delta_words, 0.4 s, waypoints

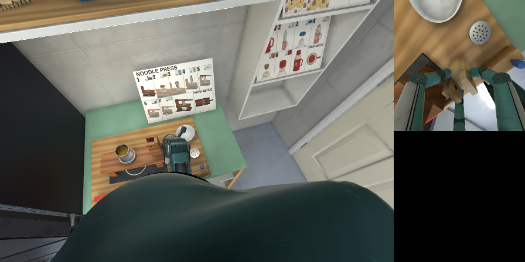R -102 789 311, 0 100 0, 51 0 -86, 41, tips 0 -27 152, 27 16 152, -25 14 152. Base. Camera 890, 0 87 50, 100 0 0

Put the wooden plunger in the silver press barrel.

R right 2 up 35 away 1 close 14t500525488i471482483m528483484 B500500500
